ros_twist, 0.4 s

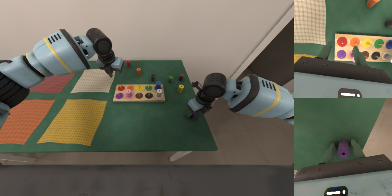R 455 -243 20, 1 0 -100, 41 -91 0, 48. L 641 171 120, 26 -3 -97, -15 -99 0, 61. Base. Head 0 52. Camera 198 0 480, 62 0 -79, 0 -100 0

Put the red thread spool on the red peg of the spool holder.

right_twist: {linear: {x: 0.000, y: 0.000, z: 0.000}, angular: {x: 0.00, y: 0.00, z: 0.00}}
right_gripper: {position: 0.042}
left_twist: {linear: {x: 0.000, y: 0.000, z: 0.000}, angular: {x: 0.00, y: 0.00, z: 0.00}}
left_gripper: {position: 0.061}
cmd_vel: {linear: {x: 0.000, y: 0.000}, angular: {z: 0.000}}
head: {pan: 0.00, tilt: 0.00}
